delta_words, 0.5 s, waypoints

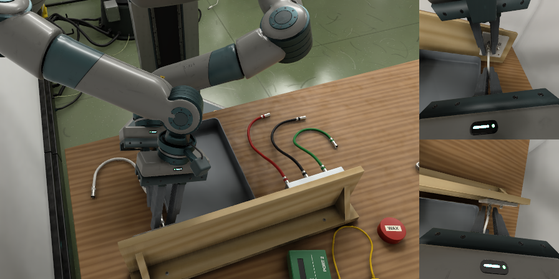R -95 695 343, -19 90 -39, -90 -32 -31, 21. L -120 718 410, 10 49 -86, -89 -35 -30, 6. Base. Camera 1578, 0 77 63, 100 0 0

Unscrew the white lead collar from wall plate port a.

R left 4 near 4 tipaway 19 tipright 56 L right 1 near 1 tipaway 0 close 6 B500500499
